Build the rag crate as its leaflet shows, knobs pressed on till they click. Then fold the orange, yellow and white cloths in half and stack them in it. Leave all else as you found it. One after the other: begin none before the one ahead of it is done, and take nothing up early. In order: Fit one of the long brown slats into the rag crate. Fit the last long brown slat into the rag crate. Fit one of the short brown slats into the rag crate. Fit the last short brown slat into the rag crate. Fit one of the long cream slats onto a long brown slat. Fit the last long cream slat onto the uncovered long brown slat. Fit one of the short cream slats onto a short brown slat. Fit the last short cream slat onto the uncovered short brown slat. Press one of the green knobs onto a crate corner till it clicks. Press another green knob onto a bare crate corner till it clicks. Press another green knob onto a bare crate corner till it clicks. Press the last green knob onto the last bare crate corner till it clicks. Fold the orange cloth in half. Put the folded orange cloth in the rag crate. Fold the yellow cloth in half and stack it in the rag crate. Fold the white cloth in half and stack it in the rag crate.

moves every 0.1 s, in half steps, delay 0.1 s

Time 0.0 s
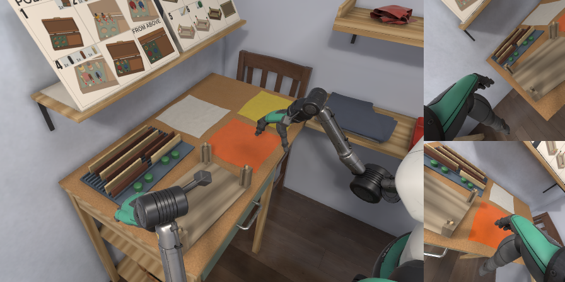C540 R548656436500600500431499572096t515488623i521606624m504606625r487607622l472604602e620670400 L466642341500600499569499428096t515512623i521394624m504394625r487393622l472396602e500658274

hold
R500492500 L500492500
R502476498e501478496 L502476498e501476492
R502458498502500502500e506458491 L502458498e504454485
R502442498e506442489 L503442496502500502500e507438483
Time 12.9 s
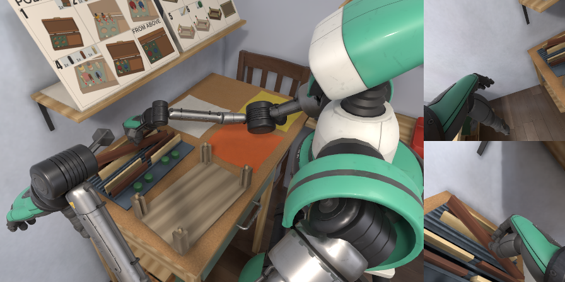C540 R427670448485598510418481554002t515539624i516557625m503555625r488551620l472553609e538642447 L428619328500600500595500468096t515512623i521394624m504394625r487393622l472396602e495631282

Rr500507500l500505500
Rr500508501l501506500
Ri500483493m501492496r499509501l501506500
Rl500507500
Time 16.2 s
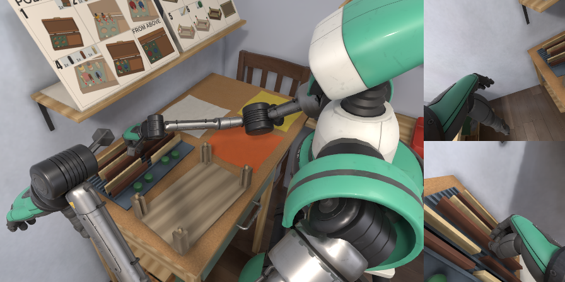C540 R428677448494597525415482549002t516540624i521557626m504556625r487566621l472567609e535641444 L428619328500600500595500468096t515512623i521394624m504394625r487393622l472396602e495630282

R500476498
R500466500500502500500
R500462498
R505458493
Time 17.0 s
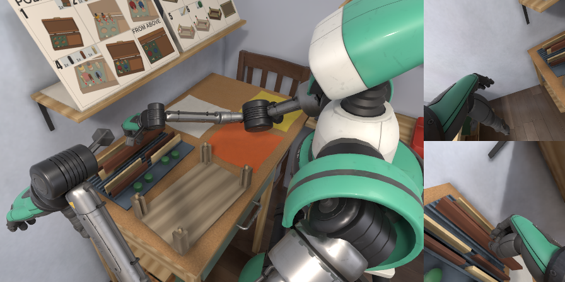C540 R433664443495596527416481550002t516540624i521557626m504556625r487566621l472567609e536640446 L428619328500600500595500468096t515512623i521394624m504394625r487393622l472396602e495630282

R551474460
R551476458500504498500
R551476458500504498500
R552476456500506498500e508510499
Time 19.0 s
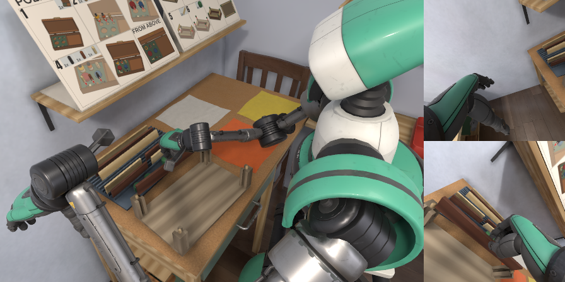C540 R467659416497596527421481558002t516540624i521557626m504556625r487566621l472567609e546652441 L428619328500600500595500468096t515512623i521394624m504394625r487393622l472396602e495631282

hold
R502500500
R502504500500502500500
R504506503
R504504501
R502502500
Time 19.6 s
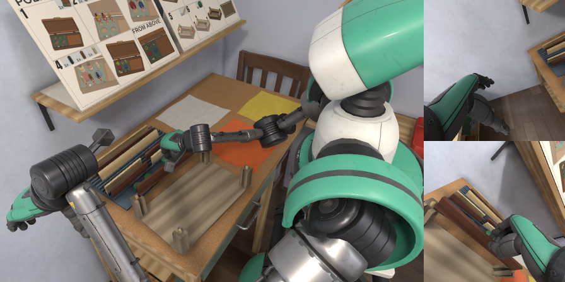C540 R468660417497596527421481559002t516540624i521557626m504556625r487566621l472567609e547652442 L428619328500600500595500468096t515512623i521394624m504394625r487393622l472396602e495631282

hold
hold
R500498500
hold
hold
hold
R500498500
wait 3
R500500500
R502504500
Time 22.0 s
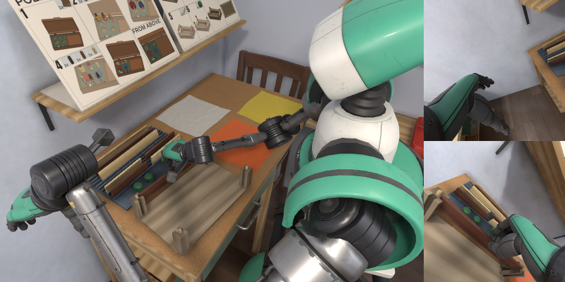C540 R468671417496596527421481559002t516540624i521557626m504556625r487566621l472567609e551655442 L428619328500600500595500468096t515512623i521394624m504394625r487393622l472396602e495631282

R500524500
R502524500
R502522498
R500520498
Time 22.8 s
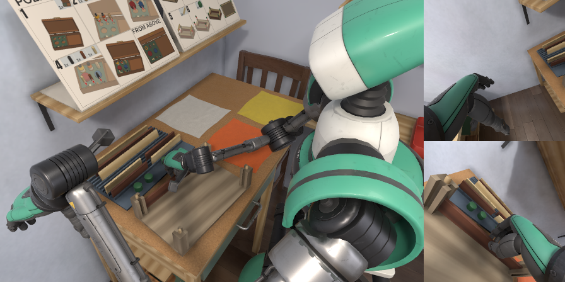C540 R467680417496596527421481559002t516540624i521557626m504556625r487566621l472567609e554656442 L428619328500600500595500468096t515512623i521394624m504394625r487393622l472396602e495631282

R502508500
R502506500
R500504500
hold
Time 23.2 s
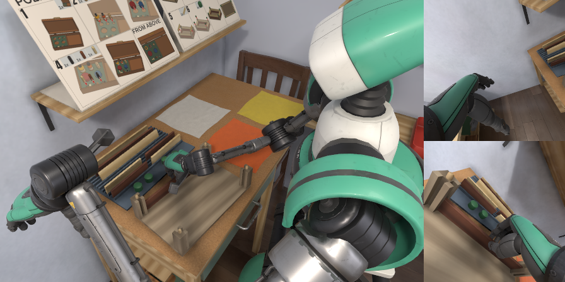C540 R468681417496596527421481559002t516540624i521557626m504556625r487566621l472567609e555657442 L428619328500600500595500468096t515512623i521394624m504394625r487393622l472396602e495631282

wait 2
Rt500514495i499491497m500495498
R502500500502500500500t499500500i500499500m500499500
Rt500499500i500501500m500501500r500501500l500501500
R500500500t500499500i500502500m500502500r500502500l500502500
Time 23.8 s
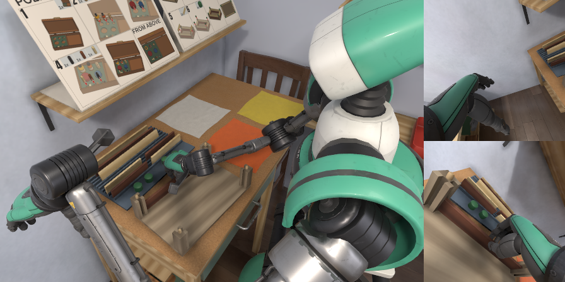C540 R468681417496596528421480558004t515538624i521558626m503557625r487566621l472567609e555657442 L428619328500600500595500468096t515512623i521394624m504394625r487393622l472396602e495631282

Rt500499499i500502499m500503499r500503500l500503500
R500498500t500498500i500503500m500503500r500504500l500504500
Rt500497500i500503500r500502500l500502500e497496506
Rt500498500r500499500l500499500
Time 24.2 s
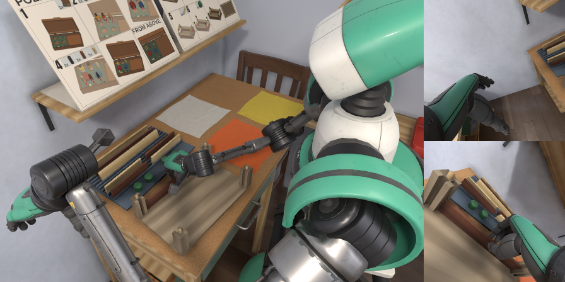C540 R467681417496596528421480559009t515536624i521561626m503560625r487569621l472571609e554656442 L428619328500600500595500468096t515512623i521394624m504394625r487393622l472396602e495630282

Rt500498500l500497500
Rt500498500i500499499r500497500l500496500
Rm501501500r500496500l500495500
Rr500496500l500495500
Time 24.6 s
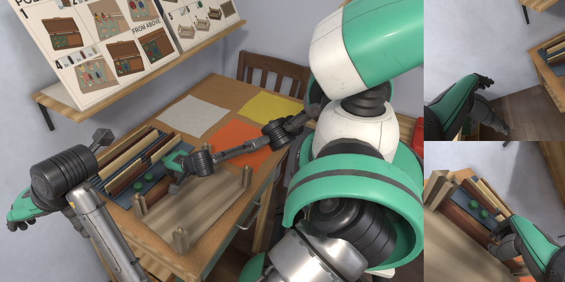C540 R467681417496596528421480559013t515534624i521561625m503560625r487567621l472568609e554656442 L428619328500600500595500468096t515512623i521394624m504394625r487393622l472396602e495630282

Rr500496500
R500496500r500497500
R500488500
R500478500
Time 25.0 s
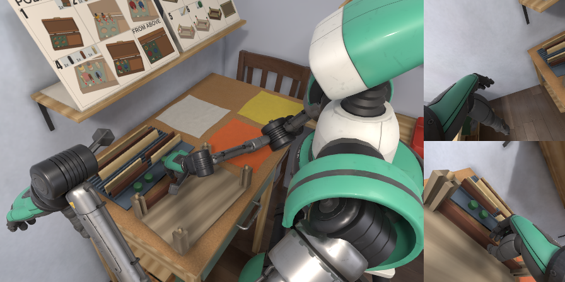C540 R467681417496596528421480559013t515533624i521561625m504561625r487562621l472564609e554656442 L428619328500600500595500468096t515512623i521394624m504394625r487393622l472396602e495630282

R500468500
R493466505498500502500
R482470513498498502500
R467482527496498501500
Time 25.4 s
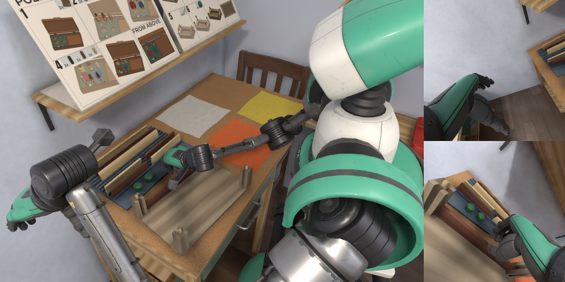C540 R467675417495596527421480559013t515533624i521561625m504561625r487562621l472563609e552655443 L428619328500600500595500468096t515512623i521394624m504394625r487393622l472396602e495630282

R453492539494496501500
R440498549491496503500
R430502556491496505500e481480519
R426502559489496506500
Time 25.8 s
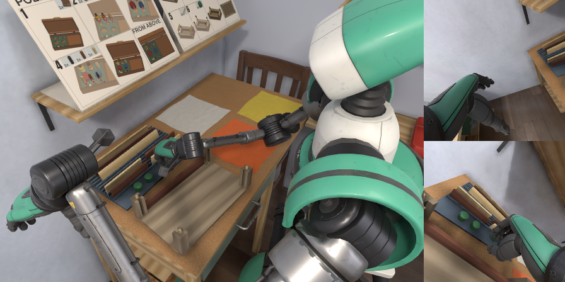C540 R456673425494597522420482557013t515533624i521561625m504561625r487562621l472563609e549652445 L428619328500600500595500468096t515512623i521394624m504394625r487393622l472396602e495631282

R425500561489494506500
R423500561489494504500
R423500563491494505500
R425500561491496507500
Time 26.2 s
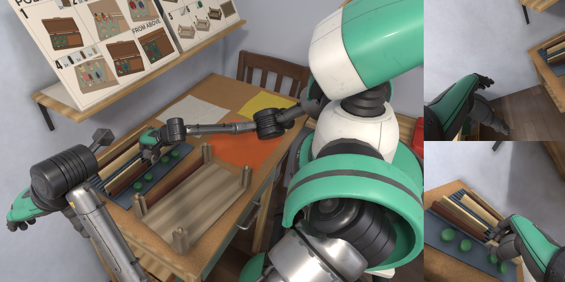C540 R441674437491598515418484556013t515533624i521561625m504561625r487562621l472563609e543647447 L428619328500600500595500468096t515512623i521394624m504394625r487393622l472396602e495631282

R428502557491496507500
R433506552493496505500
R438510547495498503500
R447510538
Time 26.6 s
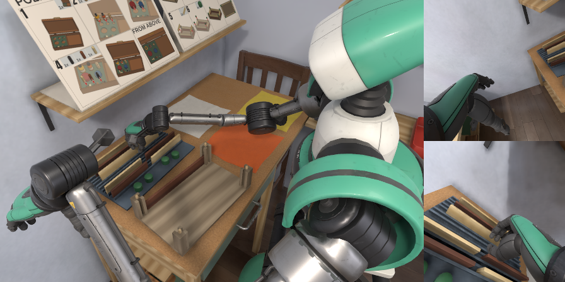C540 R426675448488599509417485554013t515533624i521561625m504561625r487562621l472563609e535640446 L428619328500600500595500468096t515512623i521394624m504394625r487393622l472396602e495631282

R454510533
R461510526
R468510521
R477506515
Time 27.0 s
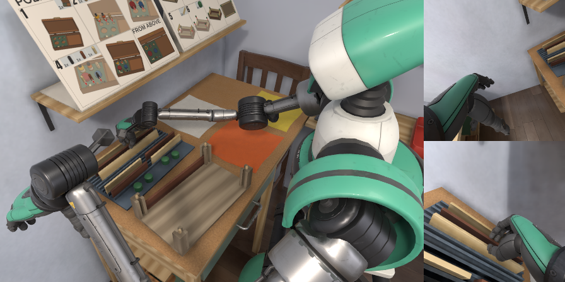C540 R417677454488599508417485554013t515533624i521561625m504561625r487562621l472563609e528633442 L428619328500600500595500468096t515512623i521394624m504394625r487393622l472396602e495631282

R486504512
R493502507
hold
hold
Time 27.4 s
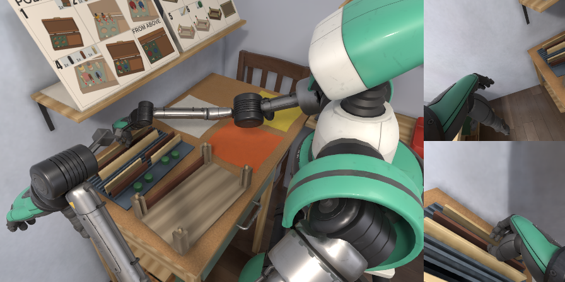C540 R414678457488599508417485554013t515533624i521561625m504561625r487562621l472563609e526631441 L428619328500600500595500468096t515512623i521394624m504394625r487393622l472396602e495631282

R500500500
hold
hold
R500502500
R498506500
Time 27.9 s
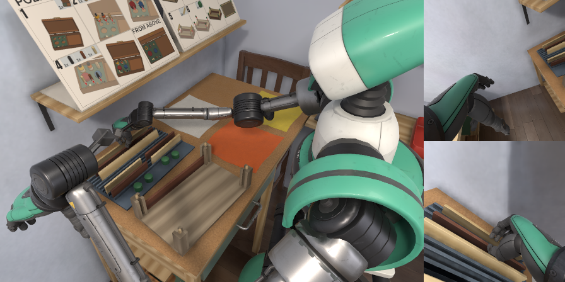C540 R414678457487599509417485554013t515533624i521561625m504561625r487562621l472563609e526631441 L428619328500600500595500468096t515512623i521394624m504394625r487393622l472396602e495631282

R498510500
R498510498
R502512498
R502510498
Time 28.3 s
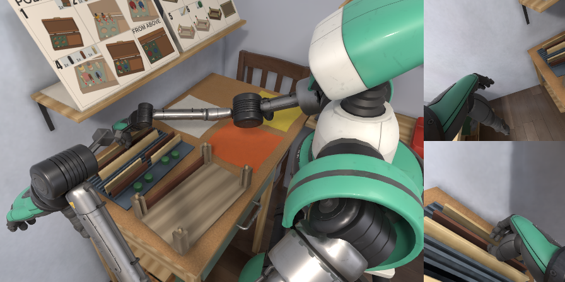C540 R414680456487599508417485554013t515533624i521561625m504561625r487562621l472563609e526631440 L428619328500600500595500468096t515512623i521394624m504394625r487393622l472396602e495631282

R502510500
R502508500
R502510498500500498500
R502510500
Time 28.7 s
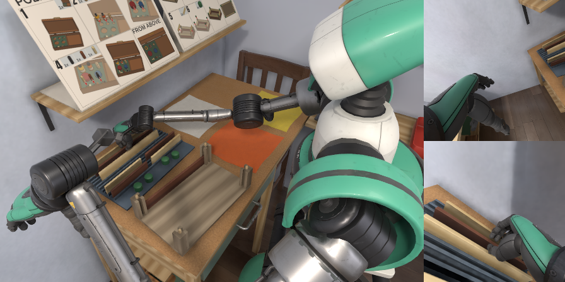C540 R414682456487599508417485554013t515533624i521561625m504561625r487562621l472563609e526631439 L428619328500600500595500468096t515512623i521394624m504394625r487393622l472396602e495631282

R500508500
R500506500
hold
hold
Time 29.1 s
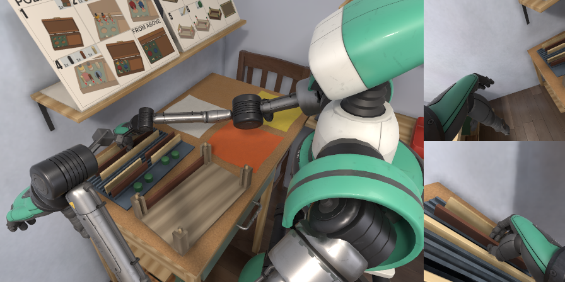C540 R414684456488599509417486554013t515533624i521561625m504561625r487562621l472563609e526631439 L428619328500600500595500468096t515512623i521394624m504394625r487393622l472396602e495631282

R502500500
hold
hold
hold
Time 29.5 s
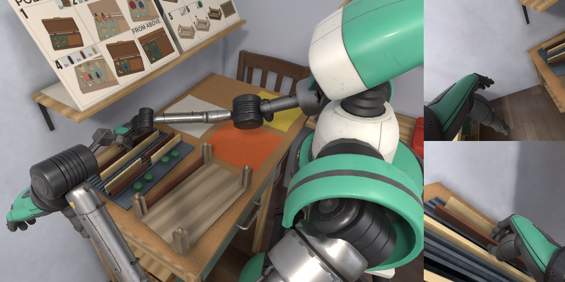C540 R414684456488599509417486554013t515533624i521561625m504561625r487562621l472563609e526631439 L428619328500600500595500468096t515512623i521394624m504394625r487393622l472396602e495631282

Rt500505501i500494500m500494500
Rt501510499
Ri500494500
Rt501510498i499496500
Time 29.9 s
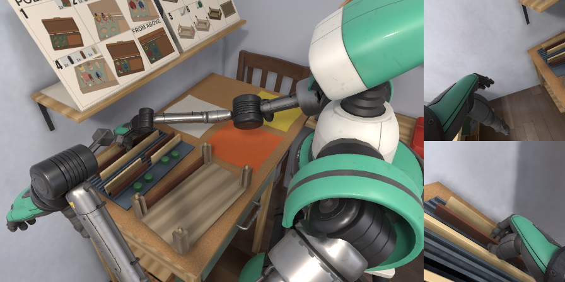C540 R414684456488599509417486554006t516537625i522557626m504557626r487562621l472563609e526631439 L428619328500600500595500468096t515512623i521394624m504394625r487393622l472396602e495631282

Rt501515496i499494499m499496499
Rt502519494m499494498
Rt502522491i499490497m500492497
Rm501490495
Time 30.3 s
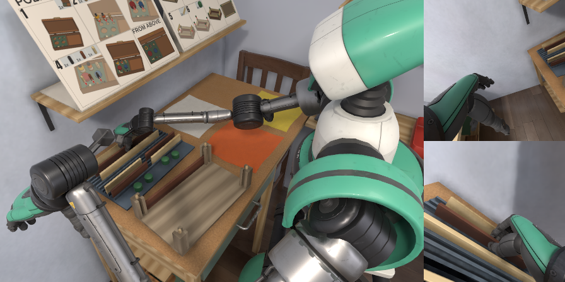C540 R414684456488599509417486554004t515540625i521558627m503558627r487562621l472563609e526631439 L428619328500600500595500468096t515512623i521394624m504394625r487393622l472396602e495631282

Rm502488494
Rt502521491
hold
hold
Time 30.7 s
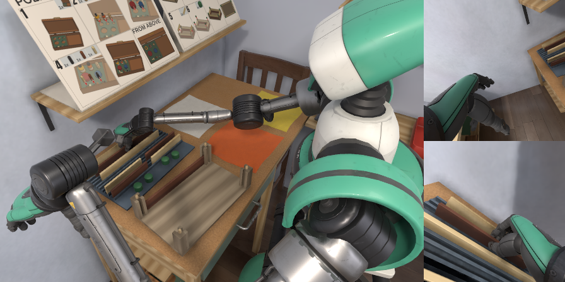C540 R414684456488599508417486554003t515540624i521558627m504558626r487562621l472563609e526631439 L428619328500600500595500468096t515512623i521394624m504394625r487393622l472396602e495631282

R500496500
R500492500
R500486500
R500482500
R500476500
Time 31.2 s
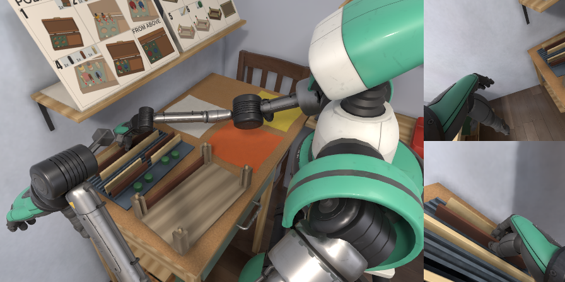C540 R414682456488599509417486554003t515540624i521558627m504558626r487562621l472563609e526631440 L428619328500600500595500468096t515512623i521394624m504394625r487393622l472396602e495631282

R500472500
R500470500
R500470500
R500472500
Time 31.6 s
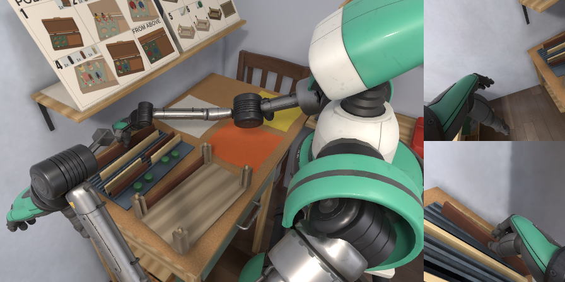C540 R414677456488599509417485554003t516540625i521558627m504557626r487562621l472563609e526631441 L428619328500600500595500468096t515512623i521394624m504394625r487393622l472396602e495631282

R500476500
R500484500e500492510
R500488500e501494508
hold
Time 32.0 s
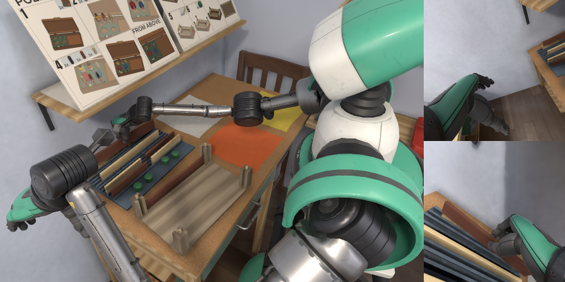C540 R414673456488599509417485554003t516540624i521558627m504557626r487562621l472563609e526630443 L428619328500600500595500468096t515512623i521394624m504394625r487393622l472396602e495631282

R500496498
hold
hold
R505498497
R509496493500500502500
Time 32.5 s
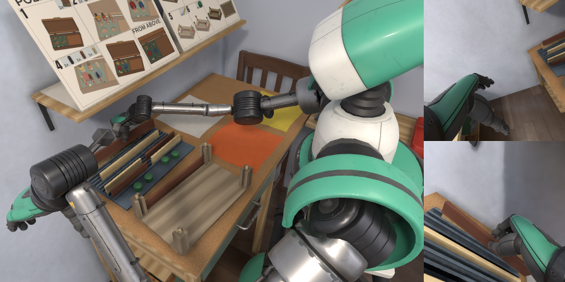C540 R414672456488599509417486554003t516540624i521558627m504557626r487562621l472563609e526630443 L428619328500600500595500468096t515512623i521394624m504394625r487393622l472396602e495631282

R516496490500498502500
R521494485500498502500
R529492480499498504500
R537490473499496504500
